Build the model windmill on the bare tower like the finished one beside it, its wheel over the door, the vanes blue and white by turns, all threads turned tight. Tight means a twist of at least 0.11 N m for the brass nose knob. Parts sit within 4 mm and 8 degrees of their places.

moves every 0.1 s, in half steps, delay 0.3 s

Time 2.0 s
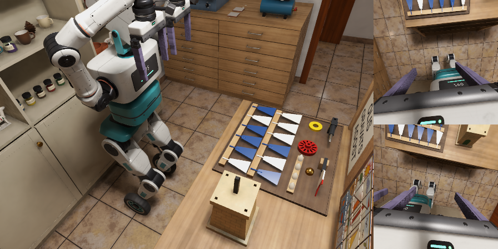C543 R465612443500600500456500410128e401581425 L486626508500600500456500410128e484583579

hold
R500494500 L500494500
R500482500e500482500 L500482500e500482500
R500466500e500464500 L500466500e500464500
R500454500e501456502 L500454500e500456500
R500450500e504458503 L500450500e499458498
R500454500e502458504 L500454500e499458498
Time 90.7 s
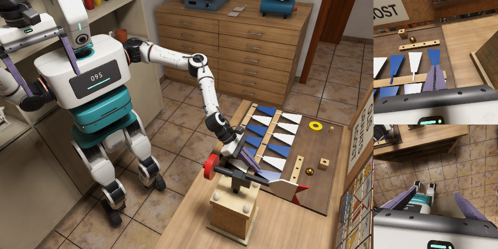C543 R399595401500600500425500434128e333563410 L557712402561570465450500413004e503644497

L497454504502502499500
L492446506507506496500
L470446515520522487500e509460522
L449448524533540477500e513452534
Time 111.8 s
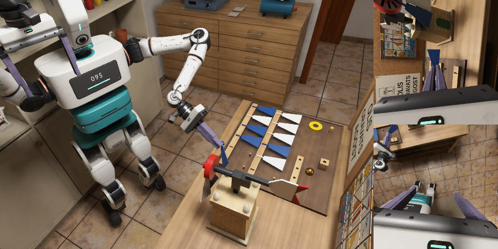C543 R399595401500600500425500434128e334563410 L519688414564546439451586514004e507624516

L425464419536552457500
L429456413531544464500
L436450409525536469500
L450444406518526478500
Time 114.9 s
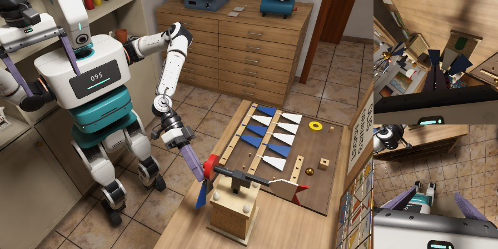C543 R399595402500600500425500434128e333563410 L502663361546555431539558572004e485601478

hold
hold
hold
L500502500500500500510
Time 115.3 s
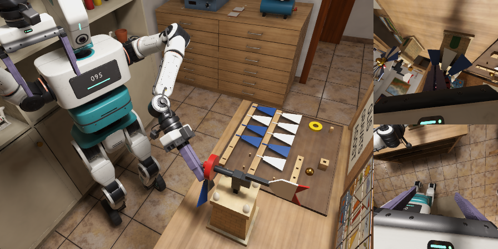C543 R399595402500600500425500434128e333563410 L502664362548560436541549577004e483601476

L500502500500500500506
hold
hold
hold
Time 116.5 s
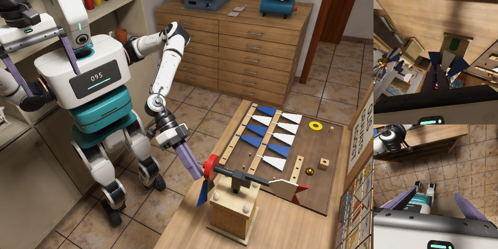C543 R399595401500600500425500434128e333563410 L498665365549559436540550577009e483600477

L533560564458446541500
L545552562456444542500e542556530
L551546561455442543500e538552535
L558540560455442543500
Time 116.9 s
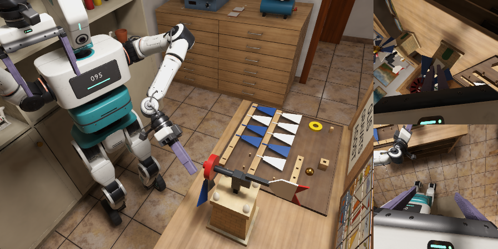C543 R399595401500600500425500434128e333563410 L495674377554556437511569571009e489605480

L563532558456442542500
L569526557456442542500
L575524554456442541500e525542550
L581520553456442541500e522532556
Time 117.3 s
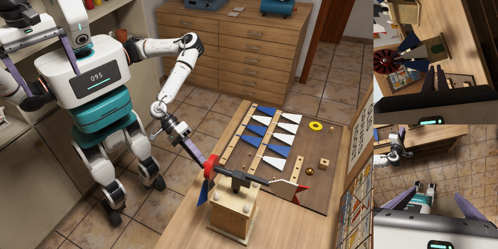C543 R399595401500600500425500434128e333563410 L506685391562555444460584537009e498617489

L586516550456444541500e519528560
L592514549456444542500e516526557
L601512548456442542500
L607516542457444540500
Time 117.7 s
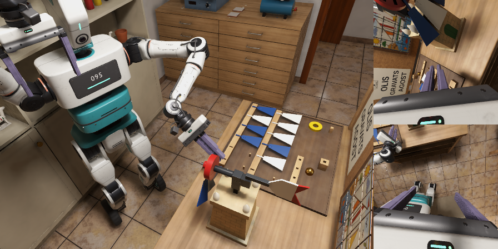C543 R399595401500600500425500434128e333563410 L523690403567558453429569484009e504627500

L611520538458448537500
L608528531464456532500e502518521
L594538522471464526500
L564544512480476519500
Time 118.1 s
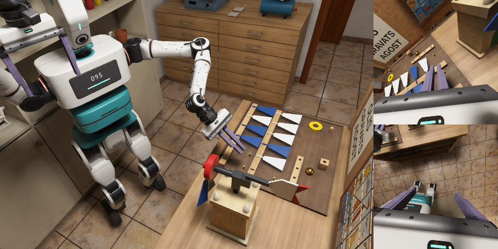C543 R399595402500600500425500434128e333563410 L545693413565565462431531435009e507633512

L531546504491490509500
L509536500498498501500
L501516497
L499502498
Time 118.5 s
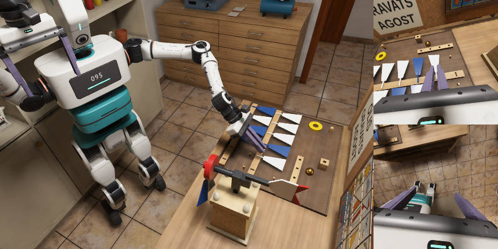C543 R399595401500600500425500434128e333563410 L566701418561571465449501414009e507638514

hold
hold
L497512499499500498506
L497522499
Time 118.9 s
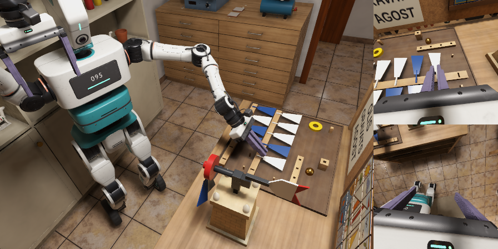C543 R399595401500600500425500434128e333563410 L567706418561571465450500413009e507640513

L497526499
L500520500
L500512500
hold
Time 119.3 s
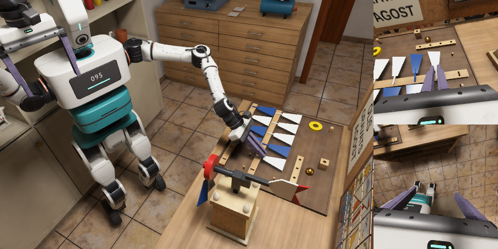C543 R399595401500600500425500434128e333563410 L567709418562570464450500413011e507642513

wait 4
L500500500500500500485
hold
hold
hold
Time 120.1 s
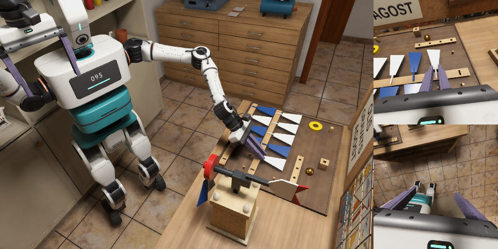C543 R399595401500600500425500434128e333563410 L567711418562570464450500413015e506643512

hold
hold
L500492500
L500476500
L499458498503502496500
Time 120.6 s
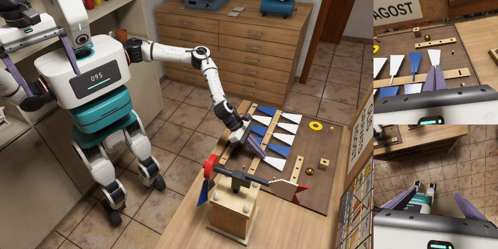C543 R399595402500600500425500434128e333563410 L567711418562570464450500413004e506643512

L498450496505508493500e504472503
L494452492512518483500
L485462488521532467500
L477476485528542454500
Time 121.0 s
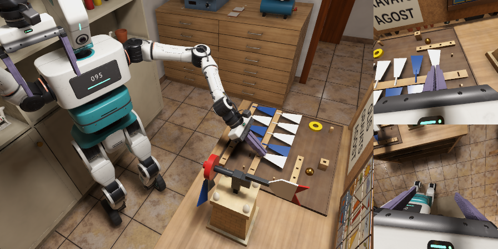C543 R399595402500600500425500434128e333563410 L566705418562569464449502414004e507641513

L469486484531550451500
L459494485532552448500
L451498487534552447500e501500520
L442500487534552447500e501496515
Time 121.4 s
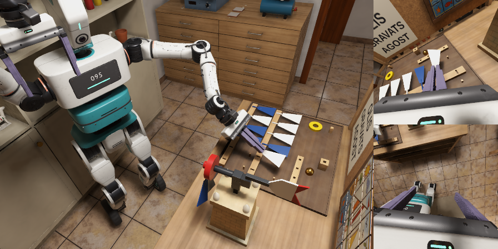C543 R399595401500600500425500434128e333563410 L562698415570558458433532433004e507637515

L432498485532554448500e501494520
L423496485532552448500e501492515
L415492483532552448500
L405488477532552448500
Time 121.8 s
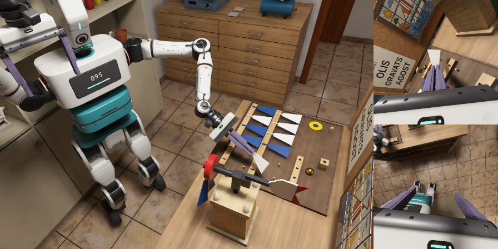C543 R399595401500600500425500434128e333563410 L550697412570542442435572475004e507637519

L395480470533550450500
L389470462530546453500e500484487
L393460453525542460500e497474472
L400454445521534467500e496458453
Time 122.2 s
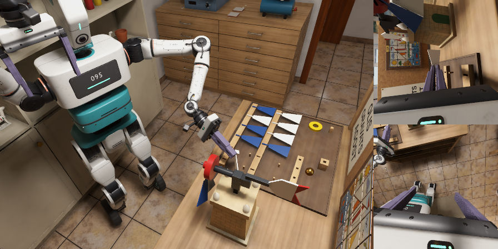C543 R399595402500600500425500434128e333563410 L530695408558533425468593517004e508635521

L409448436518528473500e490450436
L420442431513522478500e482444426
L431438425510518484500e475442425
L443434419507514487500e467440427
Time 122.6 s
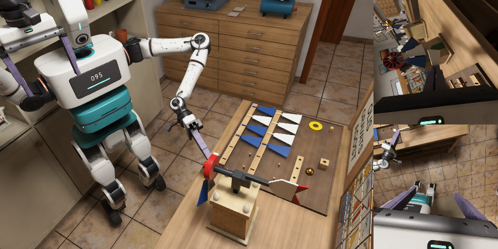C543 R399595402500600500425500434128e333563410 L507686397544533416505592538004e507629515

L456432413506510490500e461446428
L473434411504506494500e460454435
L492442414503504496500
L512458431
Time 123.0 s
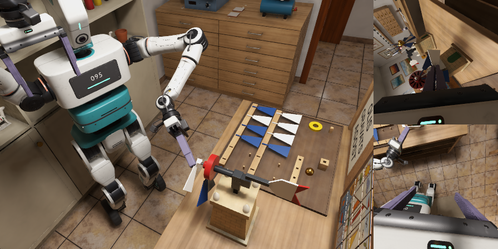C543 R399595401500600500425500434128e333563410 L493672380537534413521588543004e502616498

L527476455
L527492477
L514500493
hold
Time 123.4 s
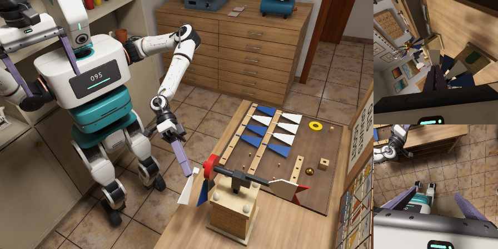C543 R399595401500600500425500434128e333563410 L492660363536535413525586545004e494607486

hold
L502500499
L505500497
L508500498500502500500
L510500497
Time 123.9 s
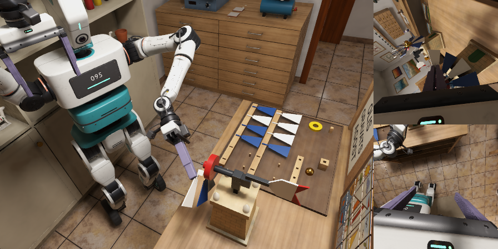C543 R399595401500600500425500434128e333563410 L494660361536534413525586544004e493608485

L511500495
L511500495
L509500495502500499500
L509500495504500498500
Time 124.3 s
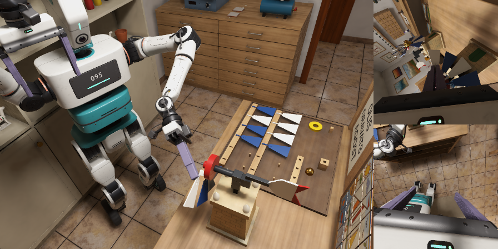C543 R399595401500600500425500434128e333563410 L496660360535534413525586544004e494608485

L511500495
L510504497509500495500
L510510502520500490500
L507508505527498486500e470464481
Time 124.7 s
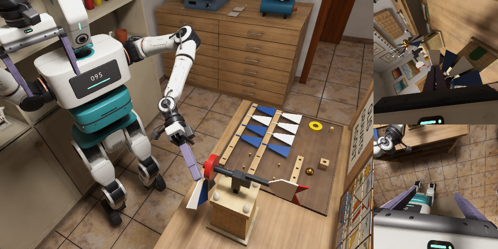C543 R399595401500600500425500434128e333563410 L498660359535535413525586545004e493608485

L506508508527498486500e476474483
L505508506520500490500e486486489
hold
hold
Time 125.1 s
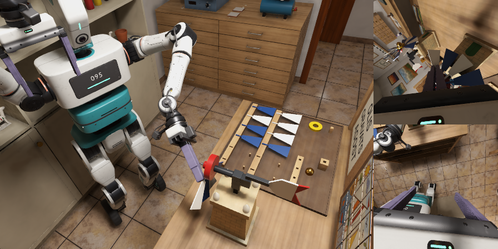C543 R399595402500600500425500434128e333563410 L500661359538544418531577556004e489602482

hold
L502500499500498500510
L502500499500498500506
hold
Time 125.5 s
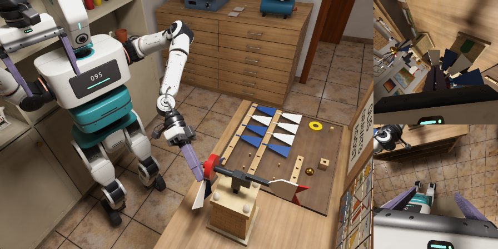C543 R399595402500600500425500434128e333563410 L501662360540549422534571562004e487601481

hold
hold
hold
L491502505
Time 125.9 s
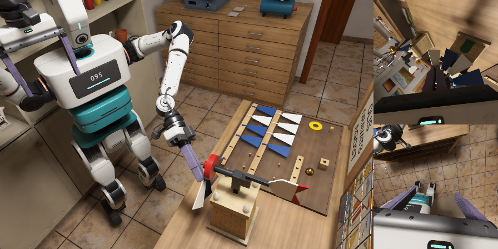C543 R399595401500600500425500434128e333563410 L501662360541549423534571562009e487601480

L477502512
L464502523499500503500
L459508534496496506500
L471520553490484512500
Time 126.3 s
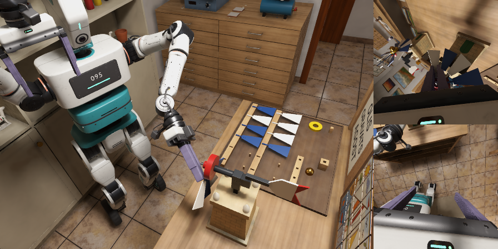C543 R399595401500600500425500434128e333563410 L500662361541549423533571562009e487601480

L494532577481470525500
L523538594472458537500e548544550
L550538598464450543500e550554558
L569538595461446547500e549562565
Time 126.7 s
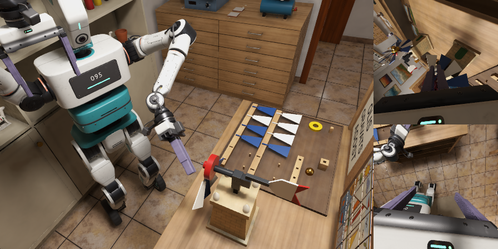C543 R399595401500600500425500434128e333563410 L493665371544548424523576561009e489601484

L581536589462444549500e541558567
L589534583462444549500e532552567
L594528578461444547500e526548568
L599526575463444546500e519542569
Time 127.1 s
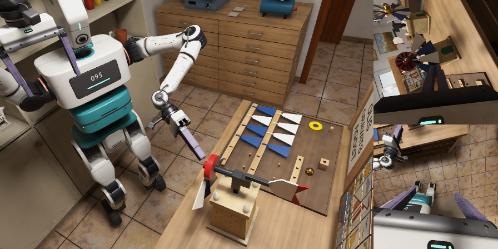C543 R399595402500600500425500434128e333563410 L504674392556545430475590537009e500612497

L603526571464446548500e512534568
L605526565463446546500e508530559
L605524561465446545500e505526554
L603526557466448544500e502522544
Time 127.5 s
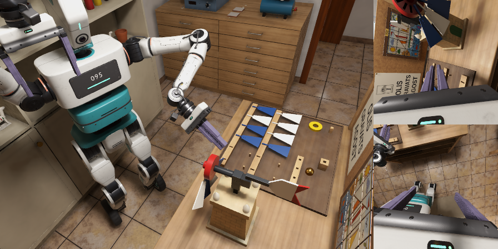C543 R399595401500600500425500434128e333563410 L526680409567549443437577492009e506623512

L604530555465450542500e499516538
L605534552466452540500e499514525
L603538548468454539500e500516513
L593548542471460535500e500518504
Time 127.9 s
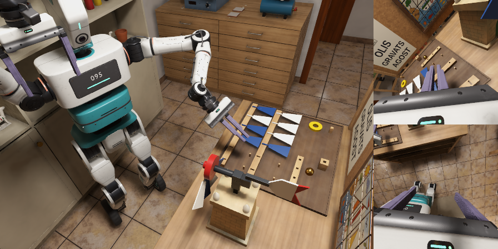C543 R399595401500600500425500434128e333563410 L549686423568559457428543446009e508629524

L577562533476468528500
L552564523485478519500
L523554511493490508500
L505536502498496501500
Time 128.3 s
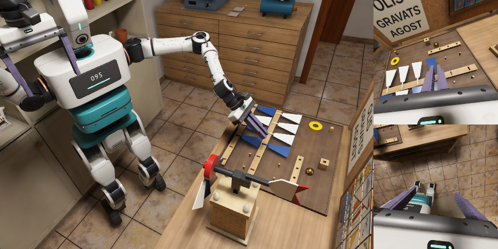C543 R399595402500600500425500434128e333563410 L571696433563569463444508418009e507633528

L500516500
hold
hold
L499512498500500500506
